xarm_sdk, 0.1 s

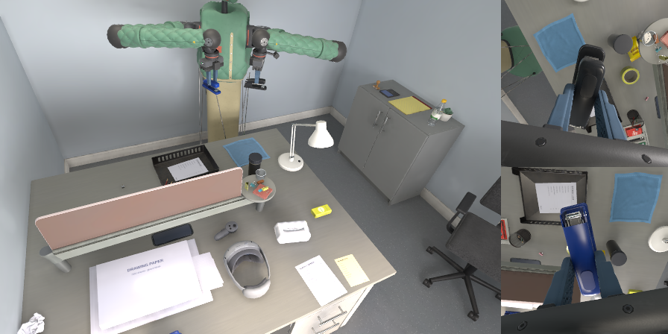R 702 -42 596, 0 0 -100, -66 75 0, 27. L 652 188 592, 0 0 -100, 98 -20 0, 27. Base. Camera 2142 44 1345, -73 8 -68, 4 100 7
right.set_servo_cartesian([702.5, -42.1, 596.2, -180.0, 0.2, -138.3])
right.set_gripper_position(207)
left.set_servo_cartesian([651.8, 188.2, 592.4, -179.9, -0.2, 78.5])
left.set_gripper_position(207)
base.move(0.0, 0.0, 0.0)

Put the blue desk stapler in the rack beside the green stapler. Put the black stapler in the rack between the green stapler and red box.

right.set_servo_cartesian([701.6, -39.9, 596.8, -180.0, 0.0, -138.4])
right.set_gripper_position(138)
left.set_servo_cartesian([650.8, 190.1, 592.8, -179.9, -0.1, 78.5])
left.set_gripper_position(140)
base.move(18.5, -24.2, -0.8)
